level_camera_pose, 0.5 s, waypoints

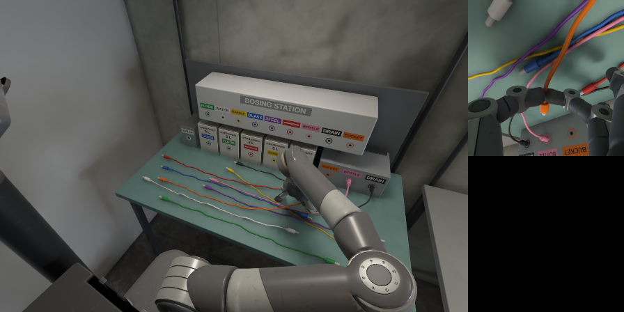R 259 761 608, 31 94 17, -42 -3 91, 0, tips 0 -13 158, 30 94 177, 0 7 161, -30 95 176. Base. Camera 1648, -1 65 76, 100 2 0
R565690402531594517458497591000t500500500i500500500m500500500r500500500 B500500500

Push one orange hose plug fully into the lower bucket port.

R576688407522593529428495570000t500521486i500499500m500468474
